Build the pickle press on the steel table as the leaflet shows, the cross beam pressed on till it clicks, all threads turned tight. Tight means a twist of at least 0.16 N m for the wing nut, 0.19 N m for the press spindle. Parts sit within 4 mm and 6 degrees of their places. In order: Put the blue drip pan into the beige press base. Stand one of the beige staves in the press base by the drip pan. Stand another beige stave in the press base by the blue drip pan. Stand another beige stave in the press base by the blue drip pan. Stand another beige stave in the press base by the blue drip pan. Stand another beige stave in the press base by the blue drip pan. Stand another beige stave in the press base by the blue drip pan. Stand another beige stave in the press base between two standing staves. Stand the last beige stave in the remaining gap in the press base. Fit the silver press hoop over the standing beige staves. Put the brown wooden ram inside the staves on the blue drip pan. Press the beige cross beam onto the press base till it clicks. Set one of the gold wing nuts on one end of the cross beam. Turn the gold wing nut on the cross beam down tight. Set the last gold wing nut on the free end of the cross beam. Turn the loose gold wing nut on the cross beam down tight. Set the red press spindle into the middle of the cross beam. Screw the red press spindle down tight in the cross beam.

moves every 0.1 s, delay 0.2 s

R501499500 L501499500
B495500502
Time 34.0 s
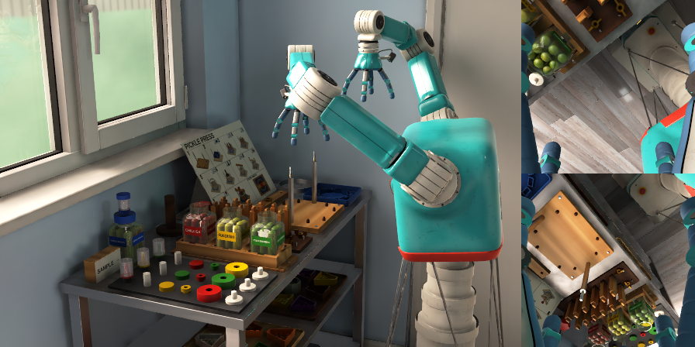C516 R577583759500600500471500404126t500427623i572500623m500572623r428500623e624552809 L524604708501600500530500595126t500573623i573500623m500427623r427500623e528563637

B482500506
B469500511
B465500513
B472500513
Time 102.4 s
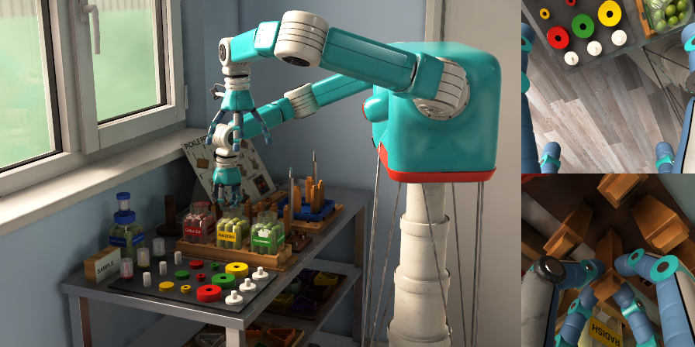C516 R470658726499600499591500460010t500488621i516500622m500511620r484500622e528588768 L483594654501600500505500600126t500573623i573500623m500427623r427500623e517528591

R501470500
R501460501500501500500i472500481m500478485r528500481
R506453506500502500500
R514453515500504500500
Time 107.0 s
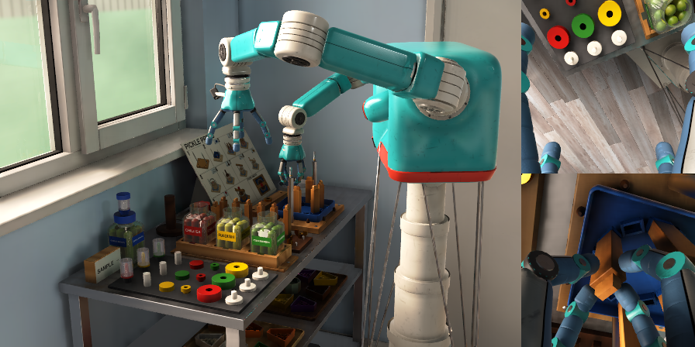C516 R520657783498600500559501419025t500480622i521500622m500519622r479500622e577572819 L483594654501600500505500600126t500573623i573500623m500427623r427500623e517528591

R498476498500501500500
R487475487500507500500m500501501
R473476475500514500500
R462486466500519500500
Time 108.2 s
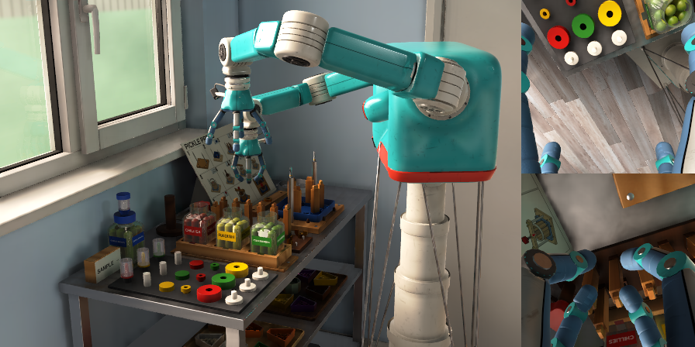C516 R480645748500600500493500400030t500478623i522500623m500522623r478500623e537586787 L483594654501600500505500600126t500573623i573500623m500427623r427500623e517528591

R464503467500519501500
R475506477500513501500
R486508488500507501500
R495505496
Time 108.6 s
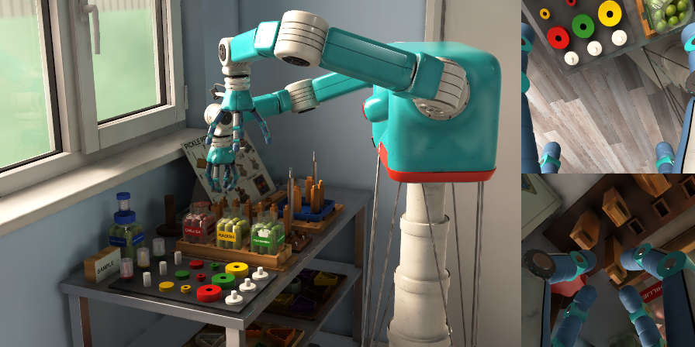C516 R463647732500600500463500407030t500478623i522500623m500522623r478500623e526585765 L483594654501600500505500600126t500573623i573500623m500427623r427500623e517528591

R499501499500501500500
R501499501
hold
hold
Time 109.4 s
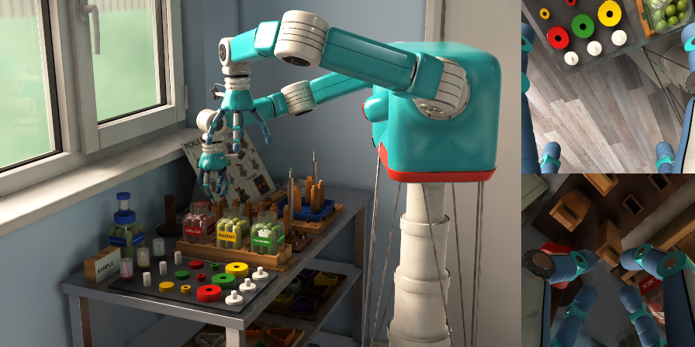C516 R461651730500600500459500409030t500478623i522500623m500522623r478500623e526587761 L483594654501600500505500600126t500573623i573500623m500427623r427500623e517528591

R502515500
R501511500
R501504500
hold
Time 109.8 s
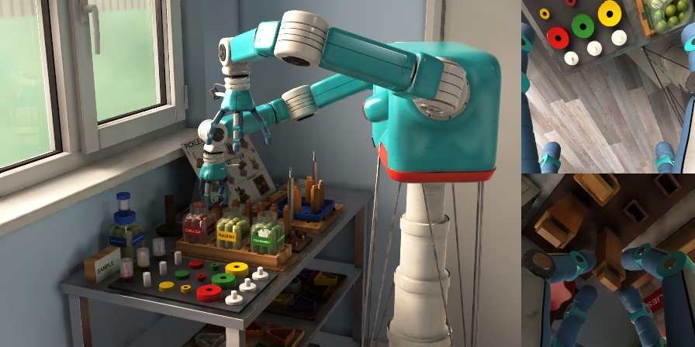C516 R461659730500600500459500409030t500478623i522500623m500522623r478500623e526590758 L483594654501600500505500600126t500573623i573500623m500427623r427500623e517528591

Rt500503501i495500500m500495500r505500500
Rt500504501i494500500r506500500
Rt500505500i494500500m500494500r506500500
Rt500504498i494500498m500495498r506500498
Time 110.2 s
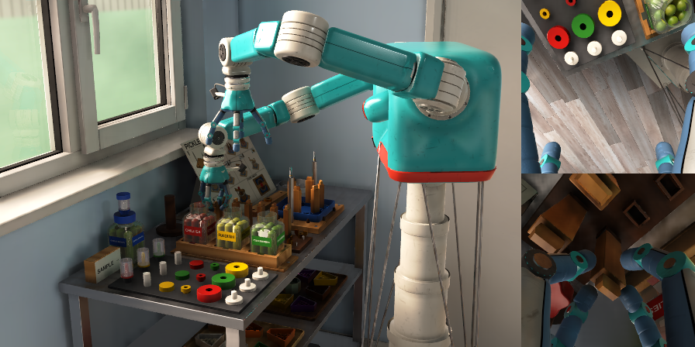C516 R461660730500600500459500409027t500480623i520500624m500520623r480500624e527590758 L483594654501600500505500600126t500573623i573500623m500427623r427500623e517528591

Rt500513494i482500491m500482491r518500491
Rt500520488i474500482m500472482r526500482
Rt500521488i475500482m500471480r526500482
Rt500520488i476500483m500472481r524500483
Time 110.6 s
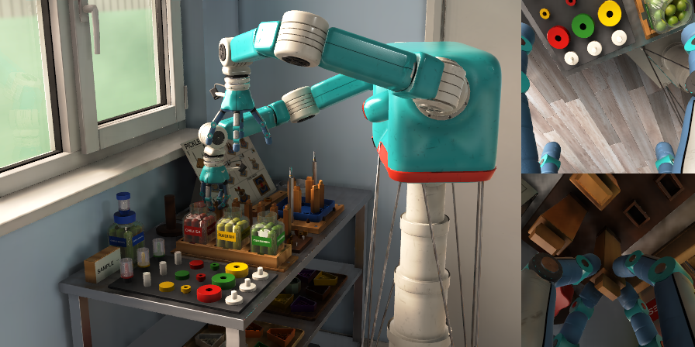C516 R461660730500600500459500409019t500484623i512500621m500516623r488500622e527590758 L483594654501600500505500600126t500573623i573500623m500427623r427500623e517528591

Ri477500484
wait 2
R501492500
R501486500
R500481500e498490509
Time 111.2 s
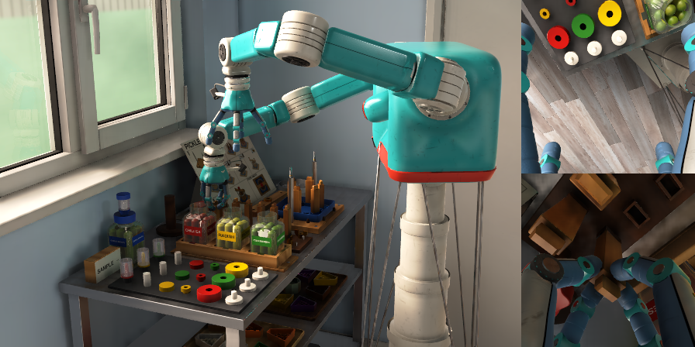C516 R461659730500600500459500409017t500484622i512500621m500516622r488500621e527590758 L483594654501600500505500600126t500573623i573500623m500427623r427500623e517528591

R501478500
R502470501
R505462503500499500500
R513455509500497500500
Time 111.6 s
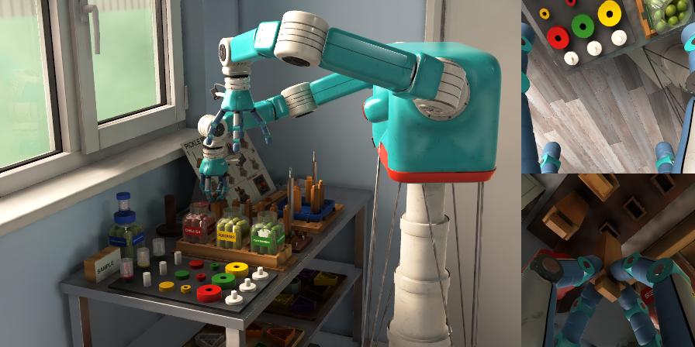C516 R461651730500600500459500409017t500484622i512500621m500516622r488500621e526585763 L483594654501600500505500600126t500573623i573500623m500427623r427500623e517528591

R523455516500494500500
R534468525500491500500
R542487530499488499500
R545502533499487499500
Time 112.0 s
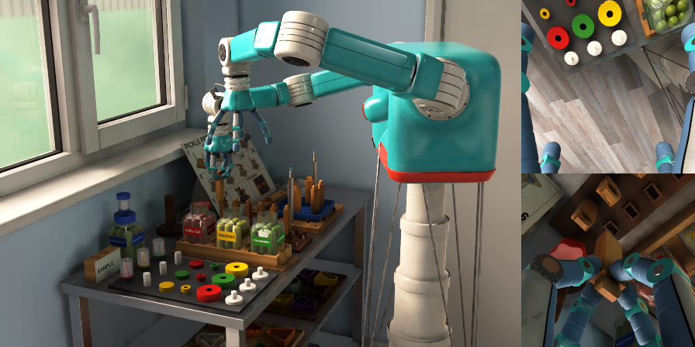C516 R468633736499600500465500406017t500485622i512500621m500516622r488500621e530580780 L483594654501600500505500600126t500573623i573500623m500427623r427500623e517528591

R546511533500487499500
R545517532500487500500
R545519532500487500500e539499536
R543520531500487499500e538495532
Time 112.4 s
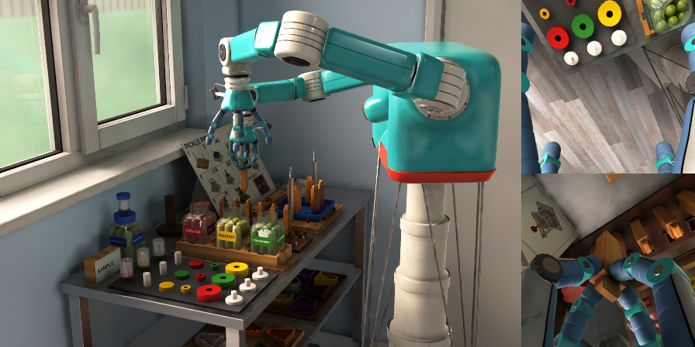C516 R488635750499600500484500401017t500485622i512500621m500516622r488500621e546582799 L483594654501600500505500600126t500573623i573500623m500427623r427500623e517529591

R542521530500488499500
R538520527500489499500
R532518523500491500500
R522515516500494500500
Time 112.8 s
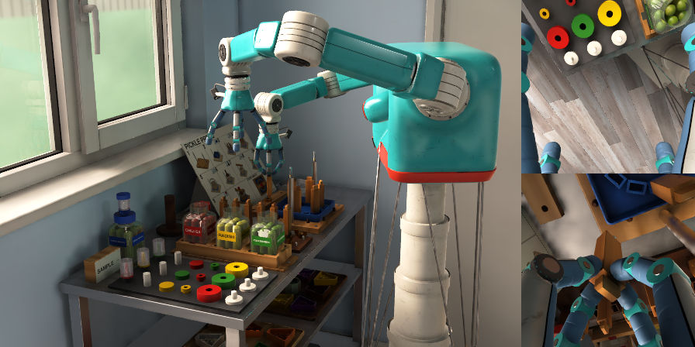C516 R506645764500600500502500400017t500485622i512500621m500516622r488500621e562579811 L483594654501600500505500600126t500573623i573500623m500427623r427500623e517529591

R513510509500497500500
R505504504
R502501501
hold
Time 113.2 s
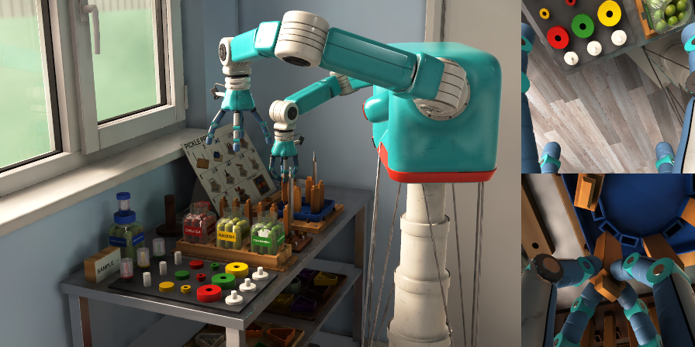C516 R514651770500600500510500401017t500485622i512500621m500516622r488500621e569579814 L483594654501600500505500600126t500573623i573500623m500427623r427500623e517529591

hold
R501501499
R501504499501501500500
R501505499
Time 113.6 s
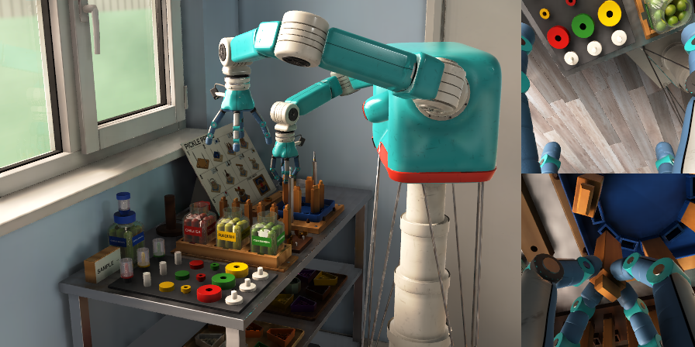C516 R514652770500600500510500400017t500485622i512500621m500516622r488500621e569579814 L483594654501600500505500600126t500573623i573500623m500427623r427500623e517528591

R501505500
R501508500
R501510500
R500507500
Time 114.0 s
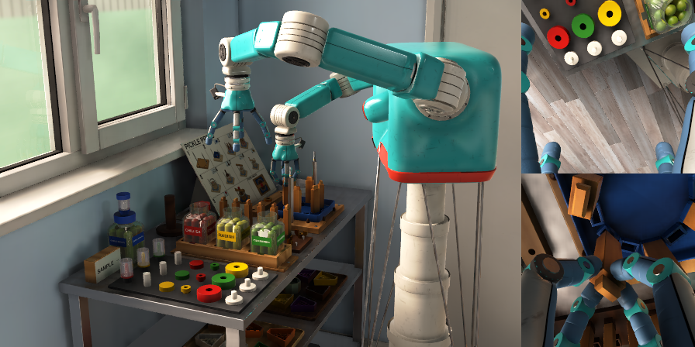C516 R514654770500600501509501400017t500485622i512500621m500516622r488500621e568581814 L483594654501600500505500600126t500573623i573500623m500427623r427500623e517528591

R500501500500500501500
hold
hold
R501499500t500515491i482500489m500478487r518500489
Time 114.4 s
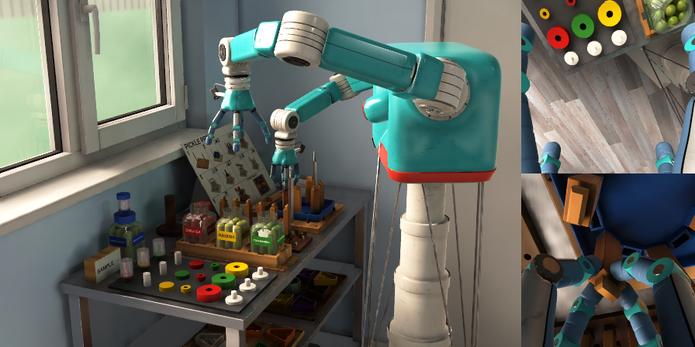C516 R514657770499600501509501400017t500485622i512500621m500516622r488500621e569582813 L483594654501600500505500600126t500573623i573500623m500427623r427500623e517529591

Rt500505498i494500497m500492497r507500497
Rt500499500i501500500m500501500r499500500
Rt500498500i502500500m500502500r498500500
Rt500497500i503500500m500503500r497500500
Rt500497500i503500500m500503500r497500500
hold
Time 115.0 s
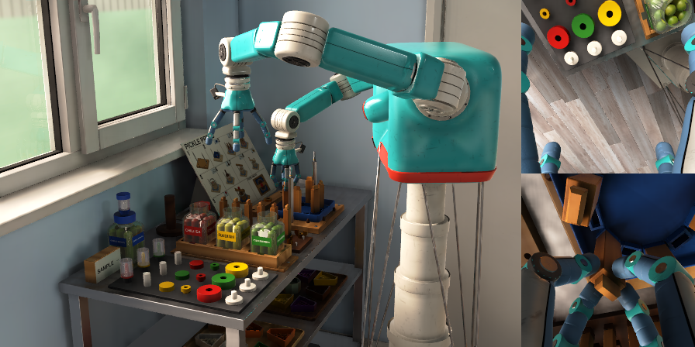C516 R514657770499600501509501400024t500481623i515500621m500519623r485500622e569582813 L483594654501600500505500600126t500573623i573500623m500427623r427500623e517529591

Ri505500501m500502500r495500501
Rt500499500i505500501r495500501
Rt500499500m500501500
R501498500i503500501
R501493500t500499500m500501500r498500500
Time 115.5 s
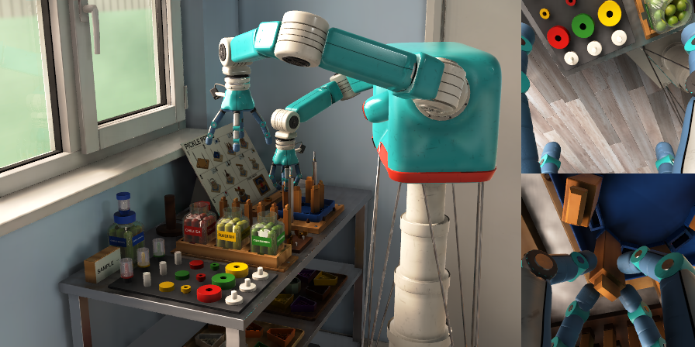C516 R514657770499600501509501400028t500479623i520500622m500521623r480500623e569582813 L483594654501600500505500600126t500573623i573500623m500427623r427500623e517529591

R500486500
R500480500
R503478498500499500500i501500500
R515479489500491500500
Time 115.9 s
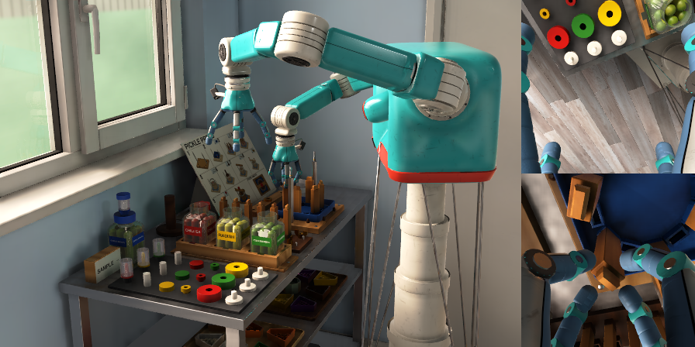C516 R514653770499600501509501400030t500478623i521500623m500522623r478500623e569580814 L483594654501600500505500600126t500573623i573500623m500427623r427500623e517529591

R528483479500483500500
R529489479500482499500
R522494485500486499500
R512498492499493500500
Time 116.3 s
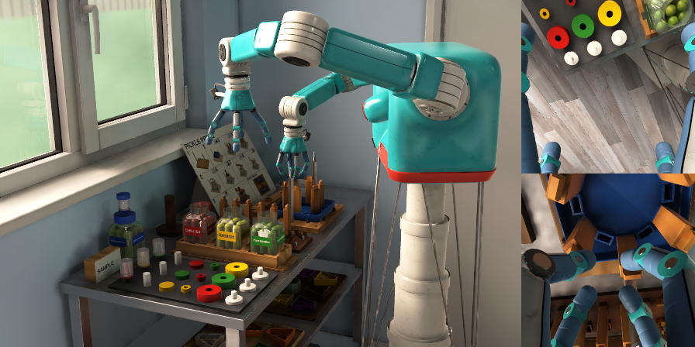C516 R524646763499600501528501404030t500478623i522500623m500522623r478500623e570576816 L483594654501600500505500600126t500573623i573500623m500427623r427500623e517529591

hold
R501499500500500500500
hold
Rr499500501
Rt500493503i510500503m500508503r489500504
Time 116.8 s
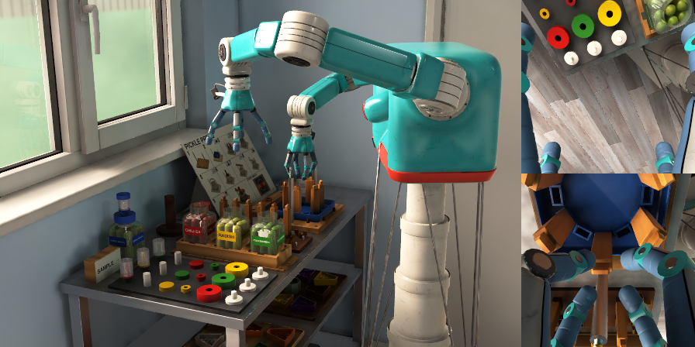C516 R526645761499600500535501406030t500478623i522500623m500522623r478500623e571576816 L483594654501600500505500600126t500573623i573500623m500427623r427500623e517529591

Rt500476505i533500504m500524505r466500504
Rt500464503i556500496m500540502r445500495
Rt500461498i559500484m500541498r446500488
Rt500472495i537500486m500529495r459500482
Rt500485496
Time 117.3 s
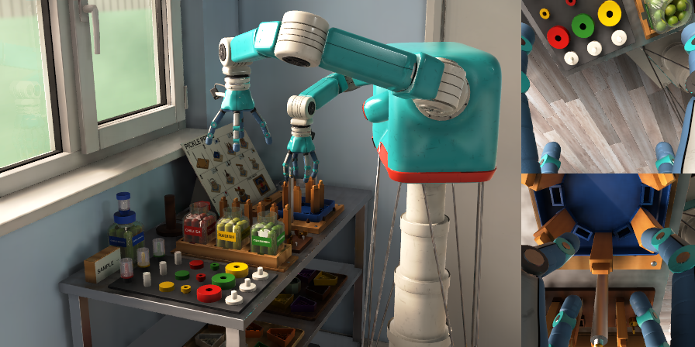C516 R526645761499600500534501406089t500449628i563500626m500551628r437500626e571576816 L483594654501600500505500600126t500573623i573500623m500427623r427500623e517529591

Ri509500494r490500492
Ri508500494r493500494
R500498498500499500500t500504500m500496500
R498494491500495500500t500513500m500488500
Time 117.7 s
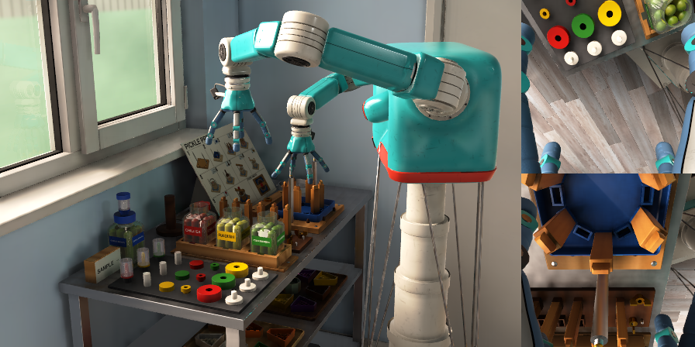C516 R526645761499600500534501406126t500428623i591500613m500572623r409500613e571576816 L483594654501600500505500600126t500573623i573500623m500427623r427500623e517529591

R495490481500489500500m500488500
R491494467500481500500t500510499m500489499
R487501456500475499500t500506500m500489500
R485506449500472499500t500505500m500489500
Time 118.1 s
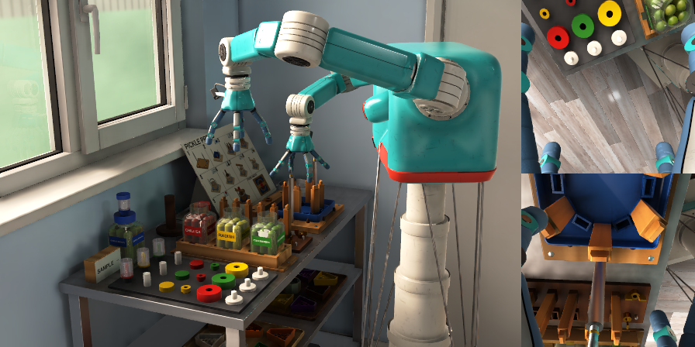C516 R525643755499600500546501411107t500440623i596500609m500560624r405500610e564579812 L483594654501600500505500600126t500573623i573500623m500427623r427500623e517528591

R485508447500470500500t500505500m500488500
R486509450500472500500t500506500m500488500
R488509457500476500500t500507500m500488500
R492507469499482500500t500508500m500488500
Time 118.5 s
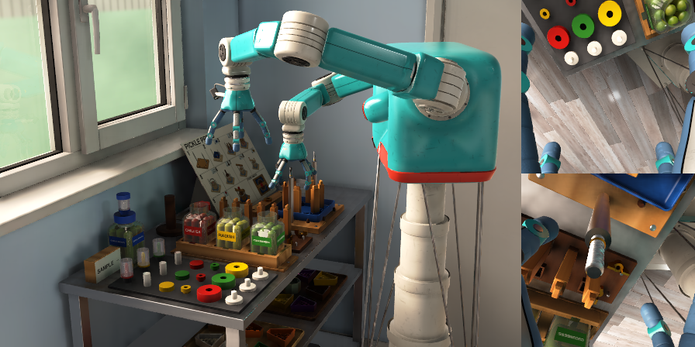C516 R518646733500600500579500438086t500447623i596500609m500547623r405500610e546588796 L483594654501600500505500600126t500573623i573500623m500427623r427500623e517528591

R495504480499488500500t500508500m500488500
R498501490t500508500m500488500
R500499497500499501500t500511500m500487500
Rt500512500m500488500
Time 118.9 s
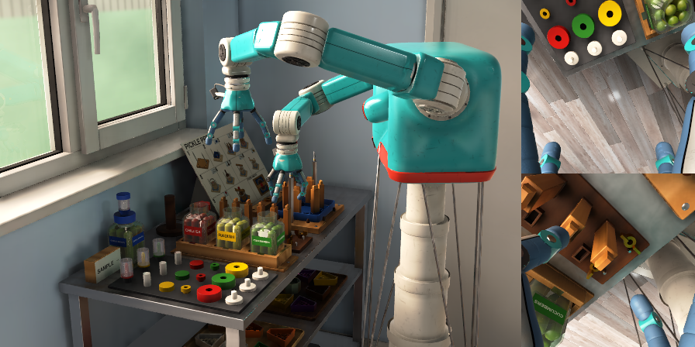C516 R514650721501600500591499459063t500456623i596500609m500533623r405500610e540590788 L483594654501600500505500600126t500573623i573500623m500427623r427500623e517528591

R501498501500500500500t500512500m500494500
Rt500513500m500495500
Rt500512500
Rt500508497m500486494r500500499
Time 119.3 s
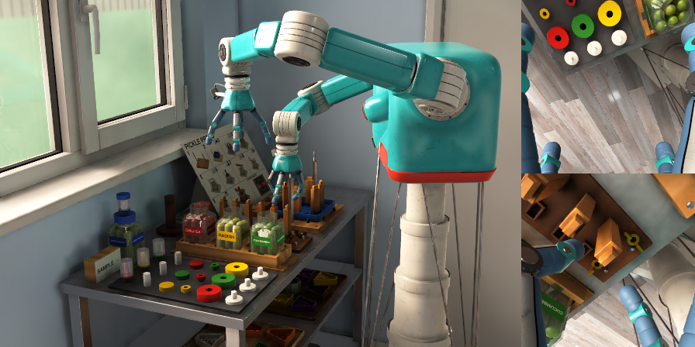C516 R514649720500600500591500459037t500471623i596500609m500521624r405500610e540590788 L483594654501600500505500600126t500573623i573500623m500427623r427500623e517529591

Rt500504500m500499500r499500499
Rr497500498
Rm500505502r498500498
Rr498500498
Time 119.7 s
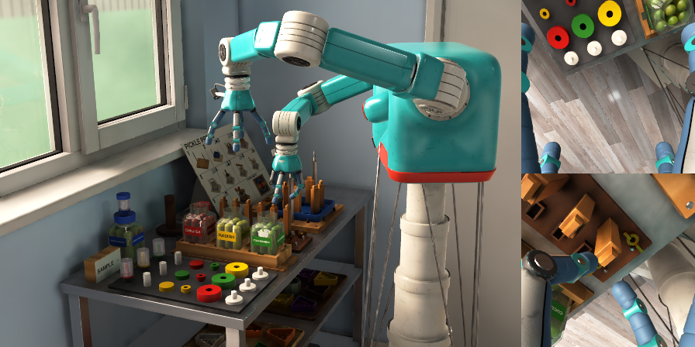C516 R514649720500600500591500459021t500481623i596500609m500515622r406500611e540590788 L483594654501600500505500600126t500573623i573500623m500427623r427500623e517529591

hold
hold
R501506500
R501514500
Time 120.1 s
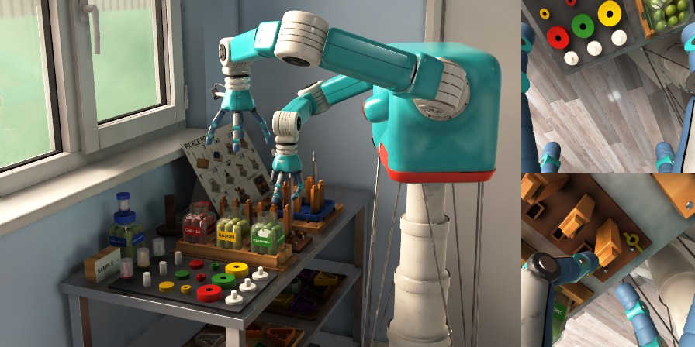C516 R514649720500600500591500459024t500481623i596500609m500518623r404500609e540590788 L483594654501600500505500600126t500573623i573500623m500427623r427500623e517529591

R501518500
R501518500500500501500
R501514500
R501510500t500505500m500496500
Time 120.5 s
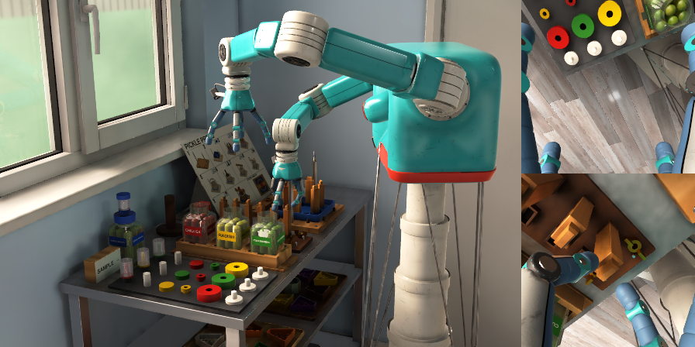C516 R514657721500600500591500459024t500481623i596500609m500518623r404500609e542594787 L483594654501600500505500600126t500573623i573500623m500427623r427500623e517529591

R500505500t500506500m500495500
Rm500495500
R500499500t500508496m500488495r501500501
Rt500501499m500499499r499500500
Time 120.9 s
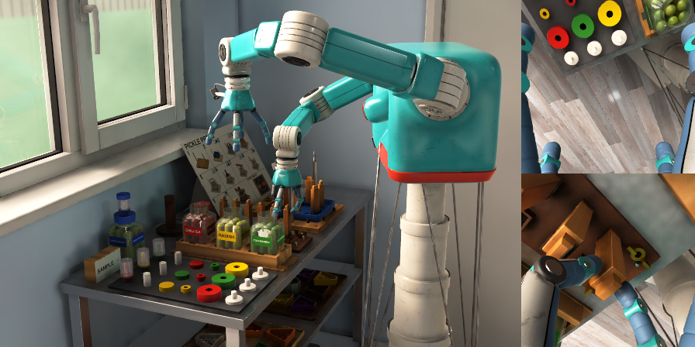C516 R514660721500600500591500459015t500486624i596500609m500515623r404500609e542595787 L483594654501600500505500600126t500573623i573500623m500427623r427500623e517529591

Rt500505498m500494497r501500501
Rt500508496i497500502m500489494r504500503
R501497500t500512494i494500505m500483491r506500505
R501492500t500512493m500483490r506500505
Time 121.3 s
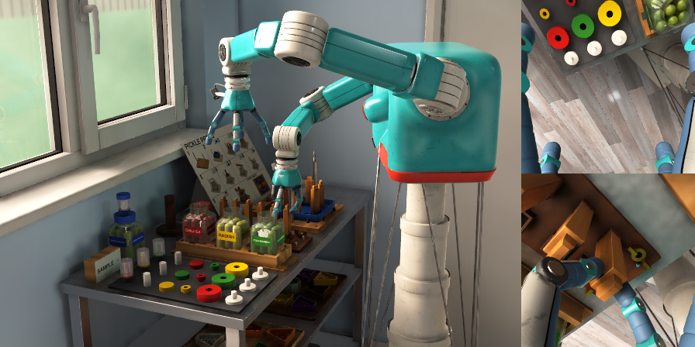C516 R514660721500600500591500459012t500488623i595500610m500513623r406500611e542595787 L483594654501600500505500600126t500573623i573500623m500427623r427500623e517529591

R501486500t500511494i495500504m500484491r504500503
R501482500i495500504m500485492r503500502
R503481501t500510495i494500504
R516482506m500486492r502500501
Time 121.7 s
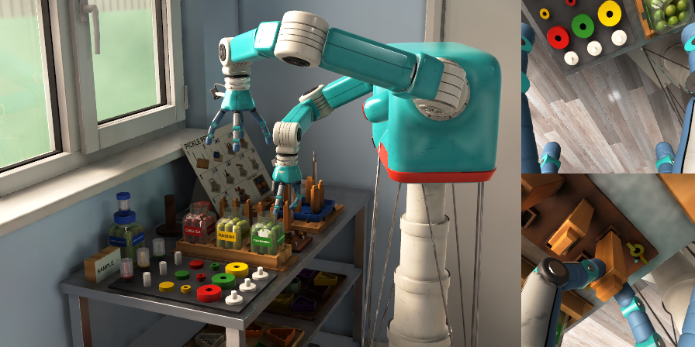C516 R514655721499600500591501459010t500488622i589500615m500512622r413500616e541593787 L483594654501600500505500600126t500573623i573500623m500427623r427500623e517529591

R532485513t500509495m500486493r503500502
R545491523i496500502m500487493r504500502
R550496532i496500502
R547499540t500508496i495500502m500488494r503500501
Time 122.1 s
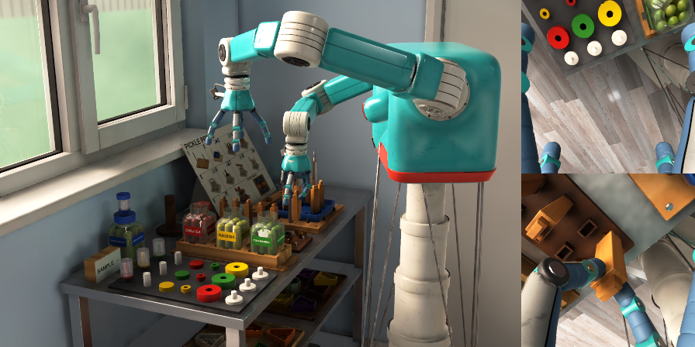C516 R526650726499600500591501459011t500488623i583500618m500513622r417500618e547590796 L483594654501600500505500600126t500573623i573500623m500427623r427500623e517529591

R542499547500500499500i495500502r504500502
R534499553i495500502r504500502
R526499554r504500502
R515499549
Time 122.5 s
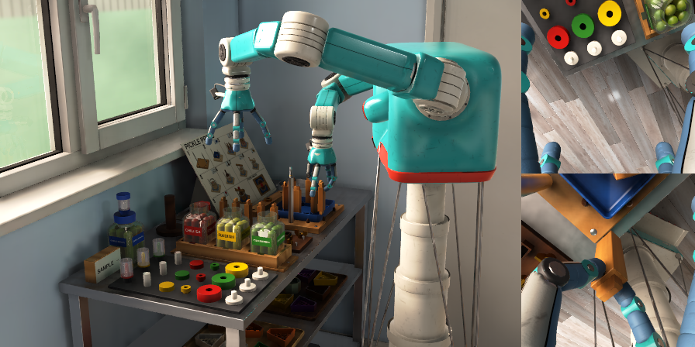C516 R544650746500600500591500459011t500488623i577500621m500513622r421500620e567580813 L483594654501600500505500600126t500573623i573500623m500427623r427500623e517529591

R504499539m500489494r502500501
R494499525t500507496
R489499512
R491499504
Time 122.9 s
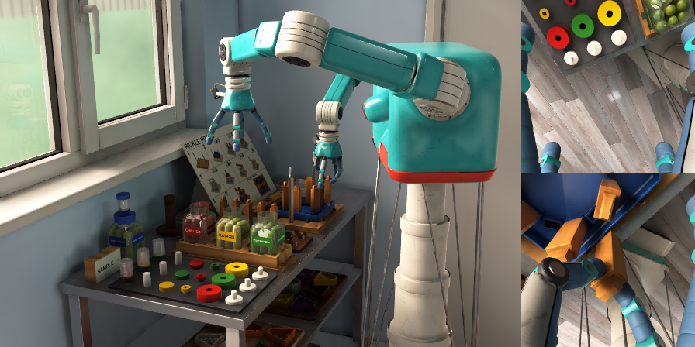C516 R547650763500600500591500459011t500488623i576500621m500513622r424500622e580566820 L483594654501600500505500600126t500573623i573500623m500427623r427500623e517529591

hold
Rt500510495m500487493
Rm500486493
R500499500
R496503503501499501500
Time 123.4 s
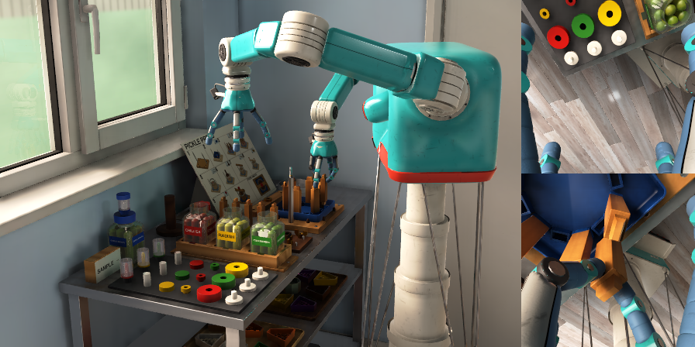C516 R545650764500600500591500459011t500488623i576500621m500512622r424500622e579566820 L483594654501600500505500600126t500573623i573500623m500427623r427500623e517529591

R493507505t500509495m500487493
R495509503t500508496
R498509500m500488494
R500510500500500501500m500489494
